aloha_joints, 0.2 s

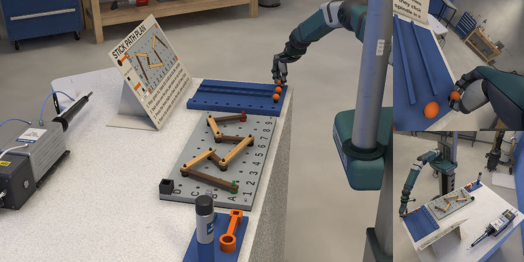R joints -20 73 52 18 0, 772 271 937, 0 0 -100, 94 34 0, 21, tips 15 29 124, 24 64 125, 6 65 125. Torso joints 768. Base. Camera -1090 468 1774, 87 6 -49, 5 -100 -4
[-0.343, 1.272, 0.905, 0.317, -0.002, 0.22, 0.015, 0.029, 0.124, 0.024, 0.064, 0.125, 0.006, 0.065, 0.125, 0.768, 0.000, 0.000, 0.000]

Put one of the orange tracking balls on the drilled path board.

[-0.343, 1.272, 0.904, 0.317, -0.003, 0.06, 0.015, 0.035, 0.123, 0.023, 0.061, 0.125, 0.006, 0.061, 0.124, 0.768, 0.000, 0.000, 0.000]
